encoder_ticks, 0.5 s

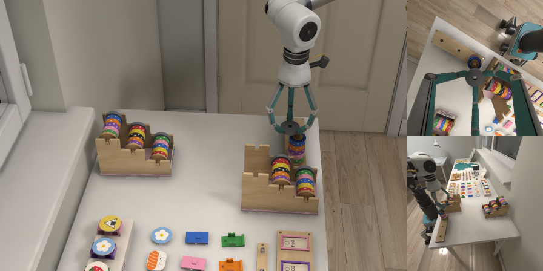R joints 87 110 -92 131 -94 82 125, 252 -423 144, 0 0 -100, 25 97 0, 39, tips 0 -27 199, 22 13 199, -22 13 199. Torso joints 325. Base. Camera 629 727 1115, -10 -76 -64, -99 15 -2
3036,3304,997,3536,977,2983,3471,39,0,-27,199,22,13,199,-22,13,199,325,0,0,2048

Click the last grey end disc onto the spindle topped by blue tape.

3040,3322,982,3540,973,2974,3455,25,0,-7,193,-1,-2,190,2,-2,190,325,0,0,2048
